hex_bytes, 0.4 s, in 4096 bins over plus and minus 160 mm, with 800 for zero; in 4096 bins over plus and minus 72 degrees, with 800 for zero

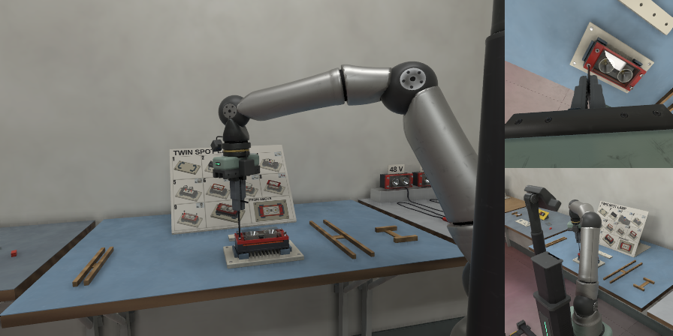R -39 176 681, 0 100 0, 72 0 70, 4. Base. Camera 318, 0 13 99, 100 3 0

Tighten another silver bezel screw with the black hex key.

8037FD8307FC8057F1FFF800800800
